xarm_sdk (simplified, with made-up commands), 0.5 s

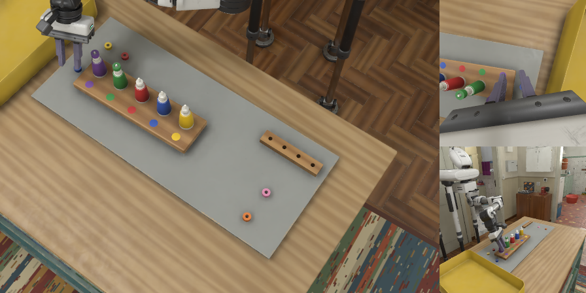R 721 -512 114, 40 0 -92, 3 -100 2, 28. Camera 1439 16 1319, -44 -10 -90, -24 97 1
arm.set_servo_cartesian([721.5, -512.5, 114.4, 179.0, -23.5, 2.1])
arm.set_gripper_position(214)

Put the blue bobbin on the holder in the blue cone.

arm.set_servo_cartesian([685.0, -531.2, 75.4, 179.1, -11.8, 17.9])
